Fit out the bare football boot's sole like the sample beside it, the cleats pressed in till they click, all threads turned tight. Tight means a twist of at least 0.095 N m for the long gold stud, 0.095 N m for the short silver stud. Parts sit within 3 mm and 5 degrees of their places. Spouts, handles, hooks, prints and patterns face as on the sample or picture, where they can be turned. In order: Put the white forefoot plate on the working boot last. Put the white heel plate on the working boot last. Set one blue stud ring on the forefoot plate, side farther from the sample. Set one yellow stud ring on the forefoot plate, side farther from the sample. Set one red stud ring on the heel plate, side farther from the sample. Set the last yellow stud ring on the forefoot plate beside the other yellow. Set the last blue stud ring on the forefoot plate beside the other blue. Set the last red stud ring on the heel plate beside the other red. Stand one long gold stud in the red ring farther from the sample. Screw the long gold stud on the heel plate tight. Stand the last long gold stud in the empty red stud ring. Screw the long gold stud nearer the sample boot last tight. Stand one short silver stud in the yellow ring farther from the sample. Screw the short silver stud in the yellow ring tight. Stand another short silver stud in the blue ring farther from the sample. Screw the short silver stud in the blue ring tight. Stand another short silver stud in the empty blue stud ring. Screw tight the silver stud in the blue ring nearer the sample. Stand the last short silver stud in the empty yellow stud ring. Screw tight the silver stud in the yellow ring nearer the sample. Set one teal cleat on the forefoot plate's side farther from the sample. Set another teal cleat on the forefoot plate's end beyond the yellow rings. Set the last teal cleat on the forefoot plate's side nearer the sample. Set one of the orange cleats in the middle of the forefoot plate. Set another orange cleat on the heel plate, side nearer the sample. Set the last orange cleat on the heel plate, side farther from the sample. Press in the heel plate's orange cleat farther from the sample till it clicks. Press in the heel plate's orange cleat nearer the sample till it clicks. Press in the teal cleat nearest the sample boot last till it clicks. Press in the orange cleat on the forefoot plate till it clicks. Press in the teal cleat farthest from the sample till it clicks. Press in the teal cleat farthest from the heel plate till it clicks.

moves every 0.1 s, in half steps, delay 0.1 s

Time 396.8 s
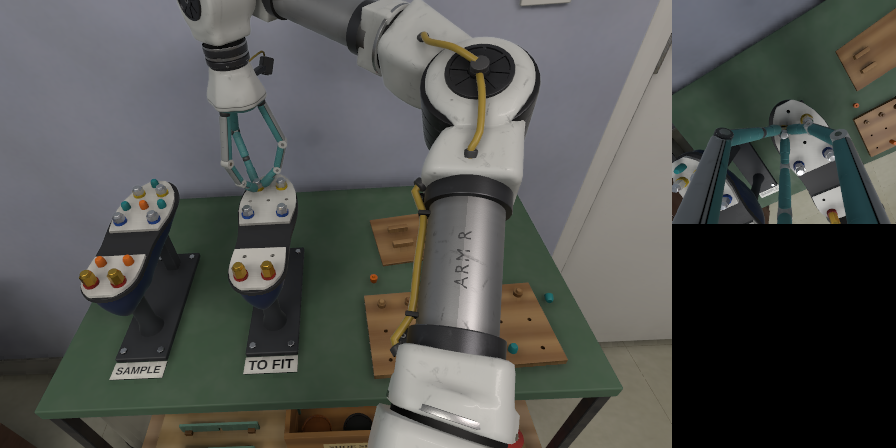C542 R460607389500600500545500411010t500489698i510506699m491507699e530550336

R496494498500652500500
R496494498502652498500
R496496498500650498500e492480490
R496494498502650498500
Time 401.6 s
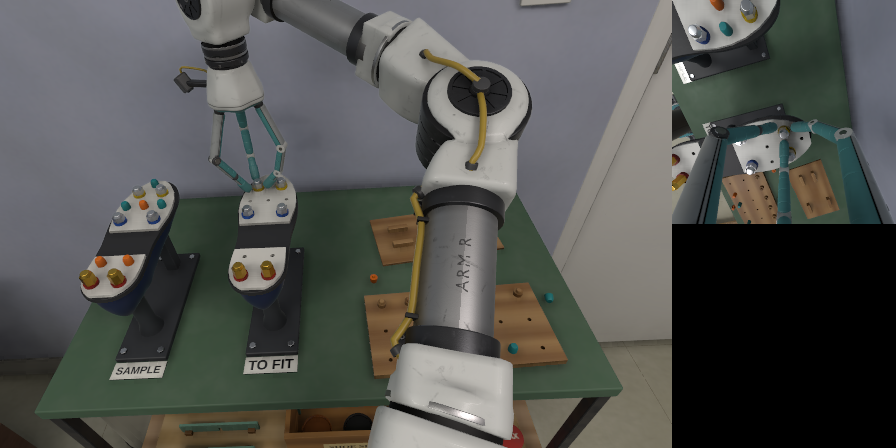C542 R459607389500600500568500573024t500482700i516509700m484509700e530557339

hold
hold
R498498496500502500500t500505500i495497500m504497500
R498498498500506500500
R498498498500508500500t500505500i495497500m505497500
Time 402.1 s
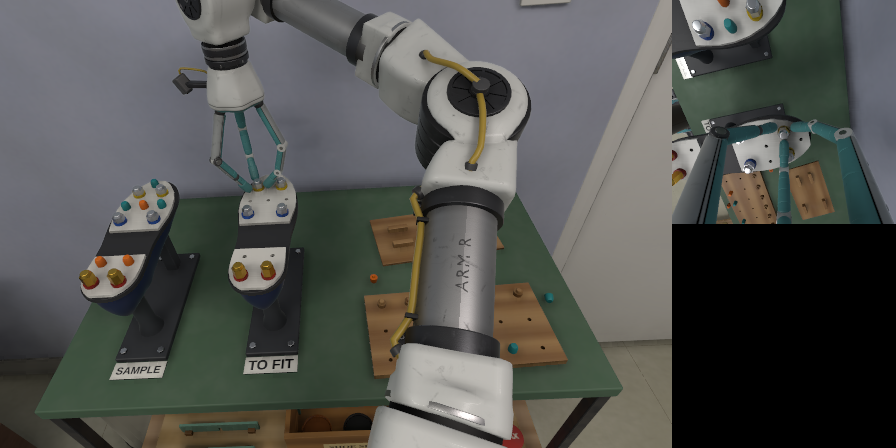C542 R459607389500600500567500574022t500483700i515509700m485509700e530557339

R498498498500510500500t500505500i495497500m501500500e502496496
R498498498500510500500t500501500i495497500e500496498
R498498498500514500500t500504498i494496497m507496497
R498498498500538500500t500512495i484491492m517489493
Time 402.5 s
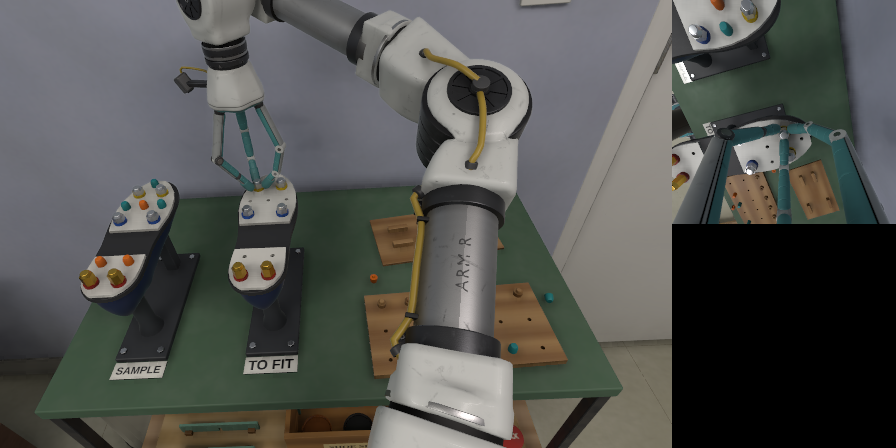C542 R459607389500600500570500571014t500487700i510506701m487508700e530556339

R498498498500568500500t500516494i479488490m521487491
R498496496500600500500i480489491
R498496496500618498500
R498496496500624498500
